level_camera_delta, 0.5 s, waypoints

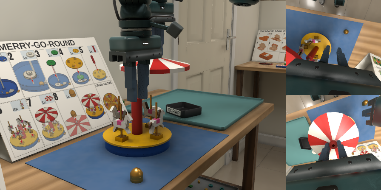R 29 60 770, 1 100 0, -62 1 -79, 25. L -13 137 616, 0 100 -1, -65 0 -76, 24. Base. Camera 293, 0 22 98, 100 1 0

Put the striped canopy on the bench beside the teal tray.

R590538583500508499476 L540499570501507500500 B500500500
